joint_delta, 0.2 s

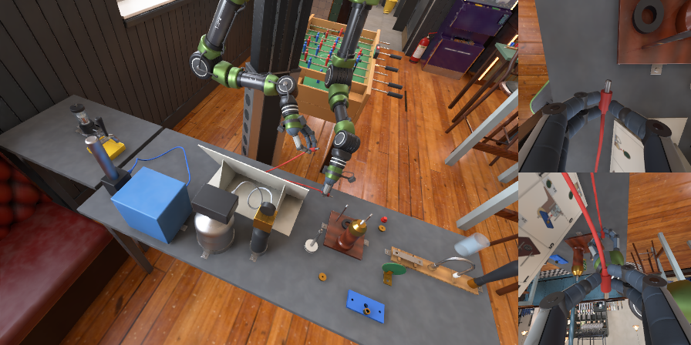R joints -42 -34 131 -49 -65 -58, 373 -71 262, 57 44 -69, -60 80 2, 8, tips 0 -12 144, 12 12 145, -12 14 146. L joints -25 -2 84 24 -42 142, 472 5 73, 9 -3 -100, 63 -77 8, 7, tips 0 13 143, 12 -12 146, -12 -11 145. Torso joints 828. Base. Camera 866 -555 862, -56 32 -76, 39 91 10

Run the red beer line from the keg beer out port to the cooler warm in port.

R549559538537377392492t500523488i500482492m500480491 L540423632622513315493t500473484i500525488m500522489 B500500500
